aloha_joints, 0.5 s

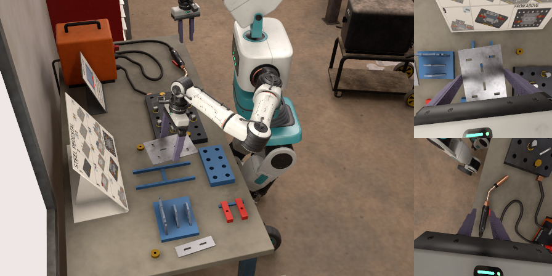R joints 116 77 -90 120 -71 109 -62, 338 -345 179, 0 0 -100, 95 33 0, 40. L joints 101 76 -82 114 89 -99 57, 429 383 145, 20 7 -98, 33 -94 0, 124. Torso joints 311. Base. Camera 401 1651 1308, -7 -75 -66, -100 7 2
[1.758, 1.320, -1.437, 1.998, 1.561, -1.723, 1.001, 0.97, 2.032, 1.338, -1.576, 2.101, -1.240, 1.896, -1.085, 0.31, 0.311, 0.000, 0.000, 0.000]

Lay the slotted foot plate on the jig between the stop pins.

[1.739, 1.266, -1.416, 2.056, 1.592, -1.693, 0.903, 0.87, 2.031, 1.342, -1.576, 2.102, -1.241, 1.894, -1.088, 0.31, 0.311, 0.000, 0.000, 0.000]
